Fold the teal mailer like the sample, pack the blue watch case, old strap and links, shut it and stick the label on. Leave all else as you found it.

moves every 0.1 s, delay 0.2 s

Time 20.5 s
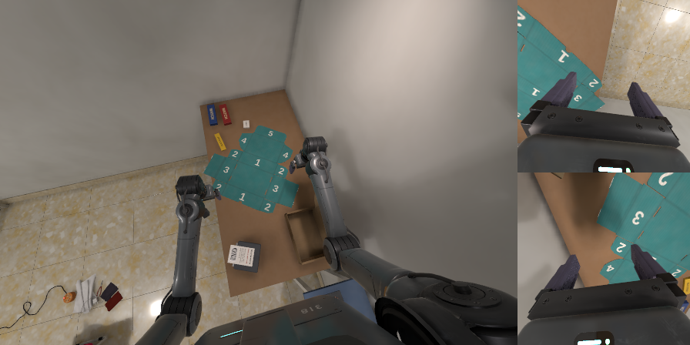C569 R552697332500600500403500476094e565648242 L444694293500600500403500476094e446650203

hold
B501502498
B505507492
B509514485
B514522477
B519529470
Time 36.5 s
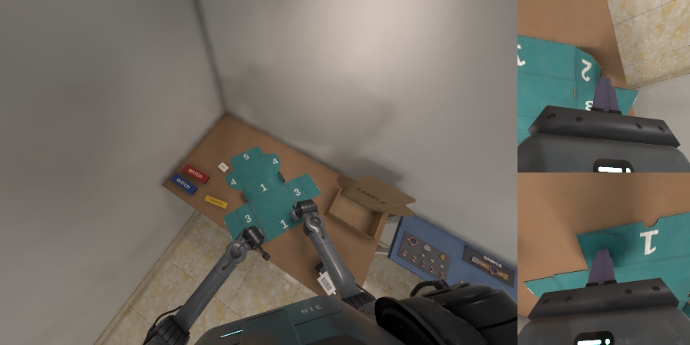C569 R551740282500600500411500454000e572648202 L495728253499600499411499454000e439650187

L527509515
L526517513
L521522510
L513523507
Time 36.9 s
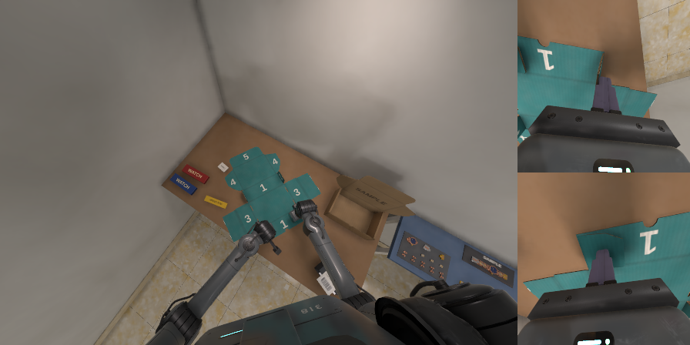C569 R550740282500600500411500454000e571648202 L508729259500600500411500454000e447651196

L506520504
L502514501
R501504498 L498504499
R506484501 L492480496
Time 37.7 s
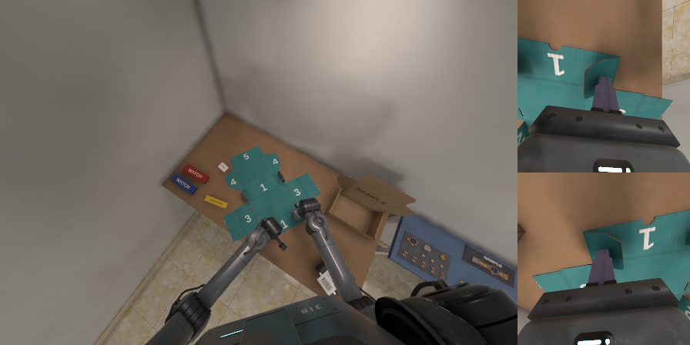C569 R553732283500600500411500454000e572647199 L512730261500600500411500455000e451650199

R476490513500471500540 L496493497499535501540
R469499513500466500540 L499499500499536500540
R468502511501466502540 L499499500500536500540
R469507508501466506540 L499500498500535500540e498499510
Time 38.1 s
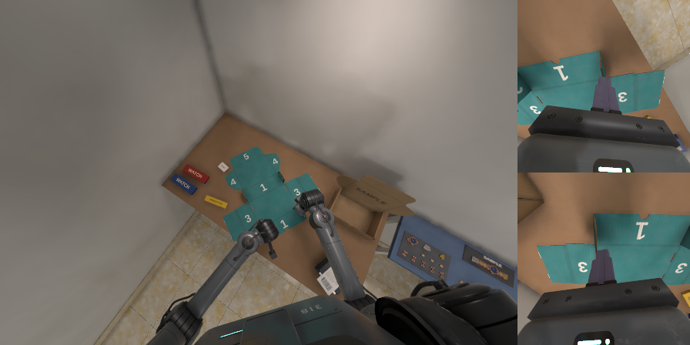C569 R550720288500600500427500432000e573648202 L508720259500600500400500496000e447651195

R470511505501466509540 L499500498500535500540
R472513504501467510540 L499500500500535500540
R473514503501467509527 L500500498500535500540
R472514503501467509500 L500500499500535500529
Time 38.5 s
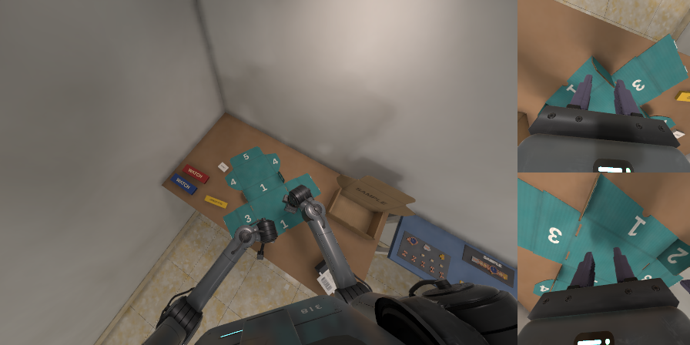C569 R536722292492600500471498404043e569650208 L508720259500600500412500548049e446651199

R471514504501468510500 L499500499499533500500
R472522502500469508500 L499500500499520500500
R475527499500473505500 L500500500500506500500
R486519499500484503500
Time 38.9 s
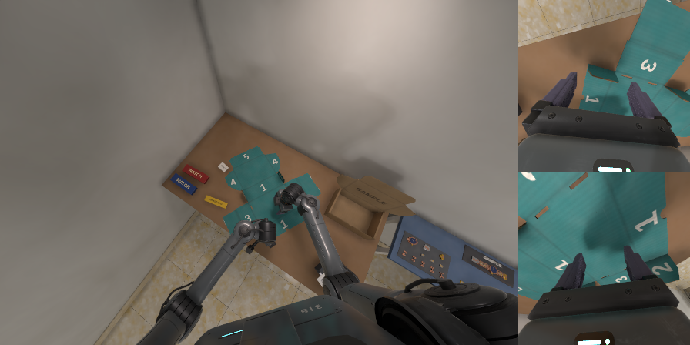C569 R524729293479598494521499402070e561650217 L507720258500600500449500586092e446650203

R496506499500495501500
R501501499
hold
hold
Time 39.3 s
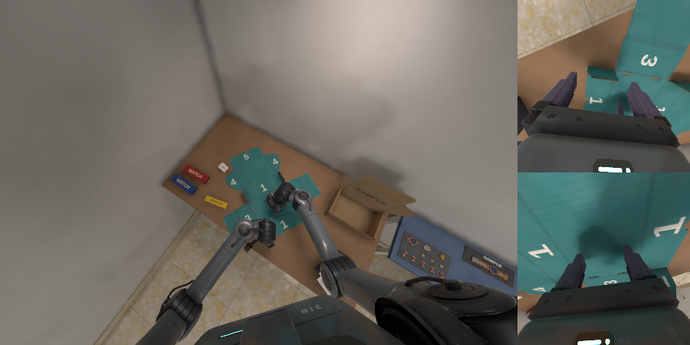C569 R517736293477597488546500411070e562651226 L507719258500600500454500589092e446650203

hold
hold
Re506500505
Re512500511
Re514500513
